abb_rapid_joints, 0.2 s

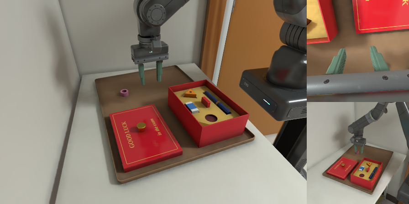R joints -3 44 83 0 53 -96, 581 -36 120, 0 1 -100, 99 15 0, 48. Torso joints 434. Base. Camera 670 538 433, -14 -81 -58, -98 18 -2
MoveAbsJ [-3.1,43.6,83.4,0.4,53.2,-96.0], vmax, fine, tool0;
g_MoveTo 47.5;
Set_torso [433.9];
Set_base [0.0,0.0,0.0];

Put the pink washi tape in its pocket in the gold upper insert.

MoveAbsJ [0.7,48.4,77.0,0.3,54.4,-100.1], vmax, fine, tool0;
